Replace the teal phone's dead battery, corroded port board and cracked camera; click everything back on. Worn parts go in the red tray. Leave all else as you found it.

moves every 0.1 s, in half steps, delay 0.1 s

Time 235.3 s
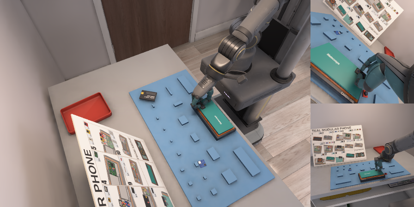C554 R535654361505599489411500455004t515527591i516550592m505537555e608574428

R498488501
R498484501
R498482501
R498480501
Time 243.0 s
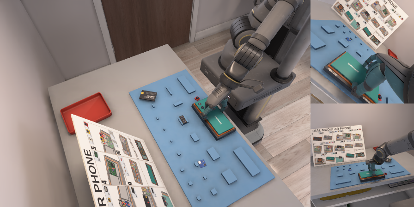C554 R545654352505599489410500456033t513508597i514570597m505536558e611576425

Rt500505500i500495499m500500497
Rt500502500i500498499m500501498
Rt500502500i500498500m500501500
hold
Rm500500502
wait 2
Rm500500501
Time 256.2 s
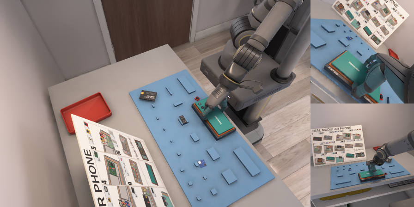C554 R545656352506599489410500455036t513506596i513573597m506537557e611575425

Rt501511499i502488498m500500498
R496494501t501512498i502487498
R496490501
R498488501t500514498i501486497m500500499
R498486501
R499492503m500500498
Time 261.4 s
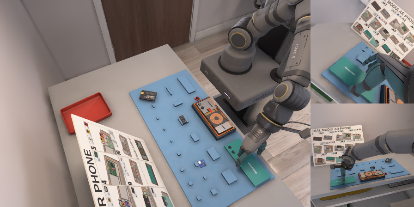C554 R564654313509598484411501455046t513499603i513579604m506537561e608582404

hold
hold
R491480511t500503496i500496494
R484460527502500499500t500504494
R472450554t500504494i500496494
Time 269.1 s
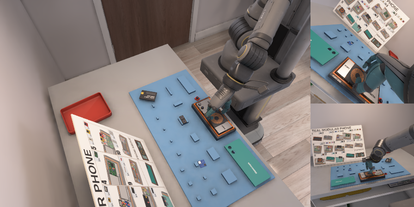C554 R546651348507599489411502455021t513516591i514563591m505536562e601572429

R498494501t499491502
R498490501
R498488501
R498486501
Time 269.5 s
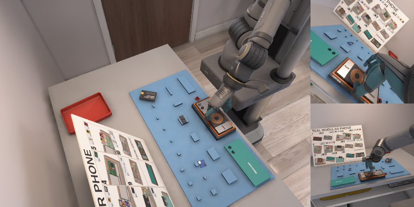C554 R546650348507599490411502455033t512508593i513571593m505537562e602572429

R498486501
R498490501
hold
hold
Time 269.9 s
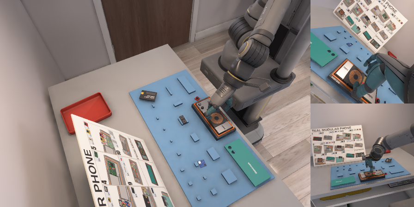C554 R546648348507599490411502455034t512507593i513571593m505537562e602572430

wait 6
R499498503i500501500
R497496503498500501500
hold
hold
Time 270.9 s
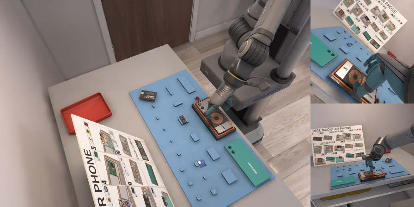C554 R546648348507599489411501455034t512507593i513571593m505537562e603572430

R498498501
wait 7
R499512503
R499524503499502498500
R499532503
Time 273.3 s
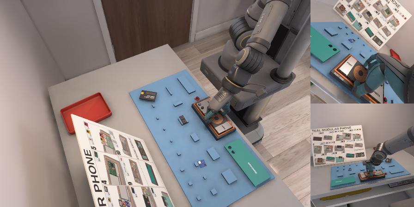C554 R547655348507599488410501456029t513510591i513568592m505537562e601572427

Rt500505499i500496499m500500499
Rt500506499i500495499m500500497
hold
Rm500500497
Rm500500497
R496500501500500500500
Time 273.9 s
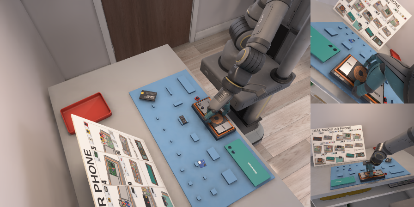C554 R547655348507599488410501456029t513511591i513568592m505537559e601572427

hold
Rm500500497
hold
R496496501
R496492501
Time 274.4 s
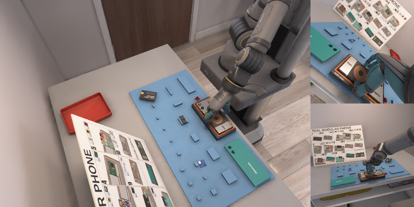C554 R547655348507599488410501456029t513510592i513568592m505537554e601572427

R496488501
R498482501
R498476501
R498470501
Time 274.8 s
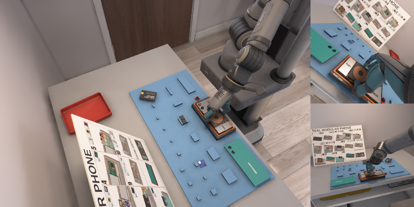C554 R546653348507599488410501456029t513511591i513569592m505537554e602572428

R498466501
R498468501
R500476500
hold
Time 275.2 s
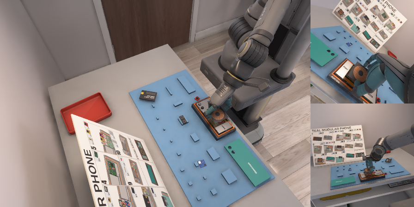C554 R546648348507599488410501456029t513511591i513569592m505537554e603572430

hold
hold
hold
R469494502
R440488504497500499500
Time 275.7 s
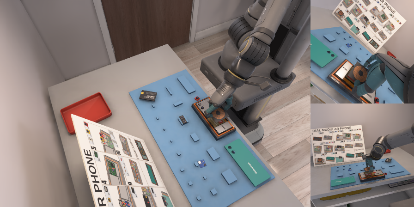C554 R546647348507599488410501456029t513511591i513569592m505537554e602572430

R405484501495500498500
R386484495493500498500
R378494476493500498500
R378506459493500498500
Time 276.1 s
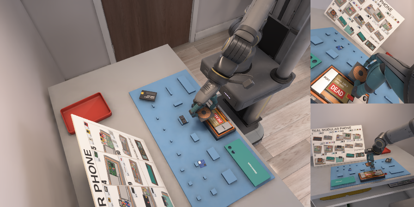C554 R530645347508599486410501456029t513511591i513569592m505537554e589570428

R394526450491500499500
R413546449491500499500
R446564466493500498500
R474572479
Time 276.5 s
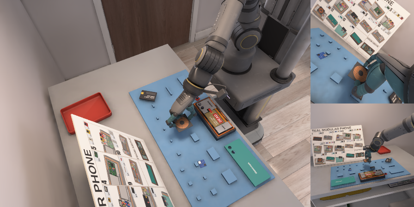C554 R514653339510598482410501456029t513511591i513569592m505537554e566573425

R494566494496500499500
R499554498
R500536500
R500522500
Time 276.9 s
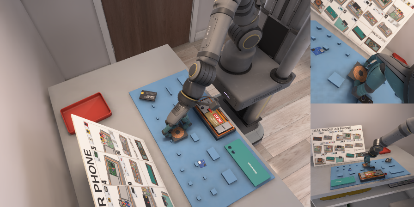C554 R514661338511598481410501456029t513511591i513569592m505537554e561575422

hold
hold
R499500503
hold
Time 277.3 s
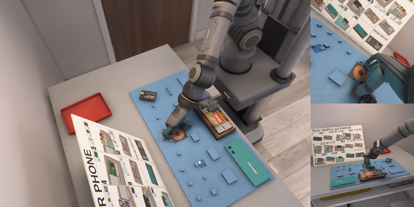C554 R514662338510598481410501456029t513511591i513569592m505537554e561576421

hold
Rt500503499i501497499
R498498501t499500500i500499500
R498494501t500499500i500501501
R498490501t500498500i500502503
R498476501t500497501
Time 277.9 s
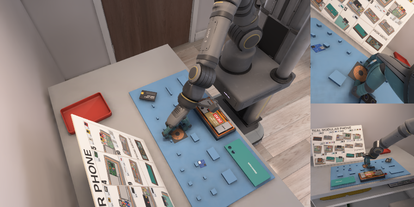C554 R514662338510598481410501456030t513510591i513569593m505537554e561575421

R501460502t500497502i500501500m500500504
R506440500503500501500t500498501m500500505
R515430501504500501500m500500505
R545430502507500502500m500500504
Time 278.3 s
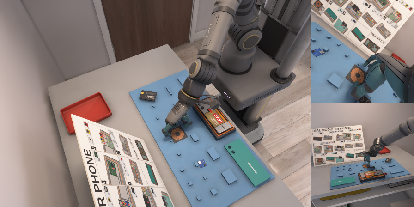C554 R514655338510598481410500456034t513507593i513571593m505536558e565574424

R577438501507500502500m500500503
R606454502507500502500
R619466502507500502500m500500501
R620478503507500502500
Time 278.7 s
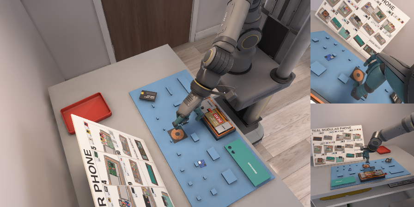C554 R526645338508598484410501456034t513507592i513571593m505536562e579570426

R613486503507500502500
R601498504506500500500
R585510502506500500500
R558524501
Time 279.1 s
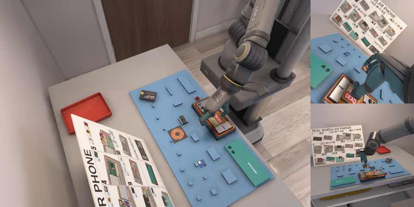C554 R545643339507599488410501456034t513507592i513571593m505536562e591570428

R534534501
R515528499
hold
R500504500500498500500
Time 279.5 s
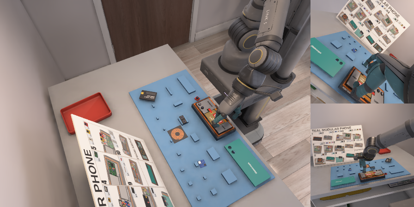C554 R551648339507599489410502456034t513507592i513571593m505536562e590570427

hold
hold
hold
hold
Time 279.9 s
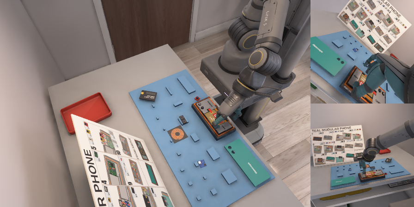C554 R551648339507599489410502455034t513507592i513571593m505536562e590570427

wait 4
R498512501
R496524501
R496534501
R496532501
R498528501
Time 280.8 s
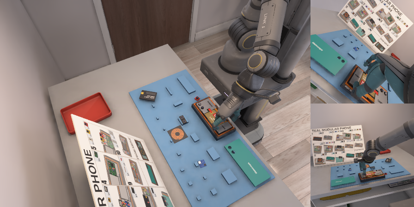C554 R551652339507599489410502456034t513507592i513571593m505536562e586570426

R498520501
R498514501
R498508501
hold
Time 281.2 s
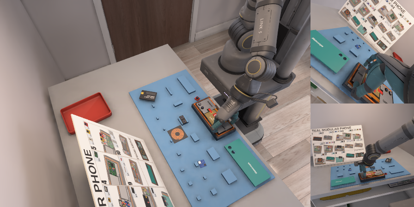C554 R551655339507599489410502456034t513507592i513571593m505536562e583570425

R499502503
hold
hold
R498500501
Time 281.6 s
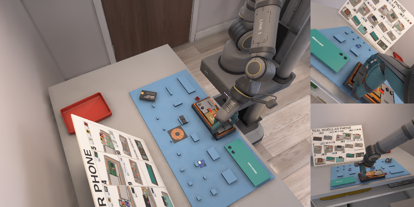C554 R551656339507599489410502455034t513507592i513571593m505536562e583570425

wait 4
R498498501
hold
hold
hold
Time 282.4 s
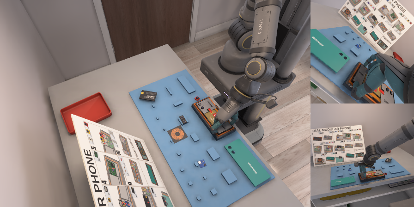C554 R551656339507599489410502455034t513507592i513571593m505536562e582570425

Rt500506498i500495498
hold
hold
Rt499502499
Rt499506499i501491498m500500498
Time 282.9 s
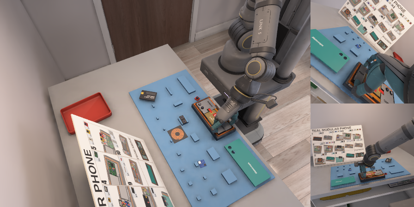C554 R551656339507599489410502456029t513511591i513569592m505536562e582570425

Rt500512498i502486496m500500497
Rt501514497i503484495
Rt501515496i503483495m500500497
Rt501516496
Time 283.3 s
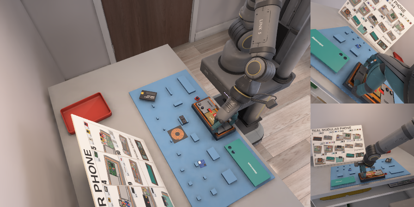C554 R551656339507599489410502455029t514511592i514569592m505536558e582570425

Rm500500497
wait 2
R498498501m500500498
R498496501
R498494501
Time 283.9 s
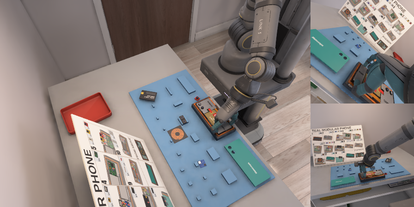C554 R551656339507599489411502455029t514511592i514569592m505537555e583570425

R498492501m500501498
R494490500t501516495i501493499
R494488500t501511497i499500502
R496484501t500494501i498510504m500499509
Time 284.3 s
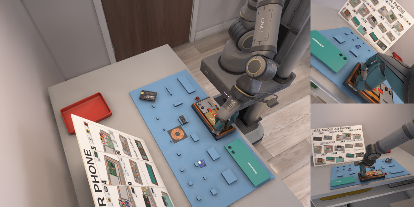C554 R551654339507599489410502456005t514527588i516552588m505537553e585570426

R500480500
R498482501
R498488501t500496501
hold
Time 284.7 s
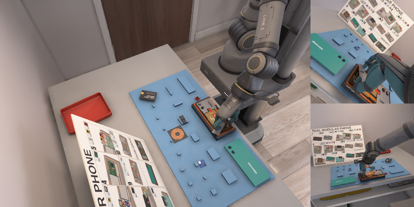C554 R551652339507599489410502456019t514517590i514561591m505536562e588570426

hold
hold
R498496501t499496500i499504500
R498494501t499491502i499509502
R498490501
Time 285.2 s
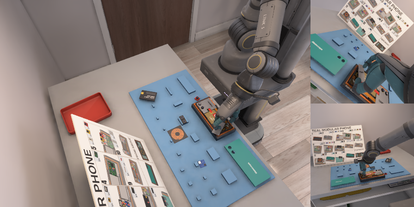C554 R551651339507599489410502456026t513513591i513566592m505536562e588570427

R498488501
R498486501
R500484500i500501500
hold
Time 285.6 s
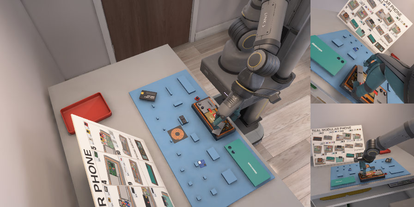C554 R551649339507599489410502456033t513508593i513571593m505536562e590570427

hold
hold
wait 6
R494498502499516498500t500505498i500495498
R494496502501532496500t501511498i501489499
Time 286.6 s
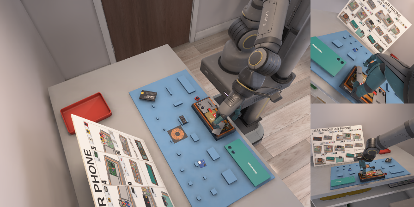C554 R551648339507599489410502457031t513509592i513570593m505536562e590570427

R492494503502544495500i501491500
R492492503502548495500t500504499i500496499
R491492503500548494500t500498500i500498500
R492492503500550494500t500499500i500497500
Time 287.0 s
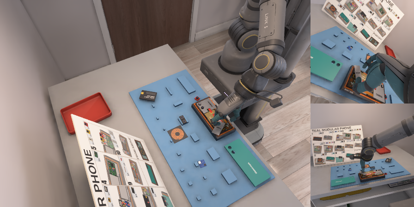C554 R550647339507599488402505481019t513517591i514561592m505536562e581570425

R493494504500550494500t500501500
R493494504500550494500t500503500
R491494505500548494500t500503499i500496498
R492494503498548494500t501508498i502492497m500500498
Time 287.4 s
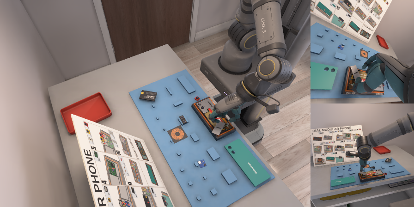C554 R549646340508599486401509509016t513518590i514558592m505536562e572572421

R492494503498548494500t500501500i500499500m500500501
R492496503498550494500t500500501i499504501m500500501
R493496504498550494500t500498501
R493500504498548494500
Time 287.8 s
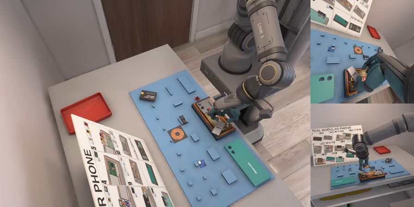C554 R548645340506598482409513540014t514520591i514558591m505536562e567575416

R495508504499542496500
R497516503499532496500
R498514501499520498500
hold
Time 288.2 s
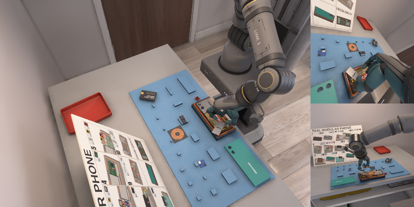C554 R547647340505598481417515554015t514520591i514559591m505536562e564577413

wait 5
R499500503
hold
hold
hold
R498512501499500498500
R498524501
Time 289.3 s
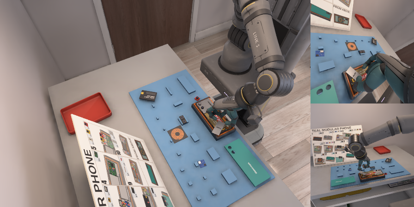C554 R547648340504598481418515555015t514520591i514559591m505536562e564577412

R498532501e483510493
R499530503499500498500
R499526503
R501520502
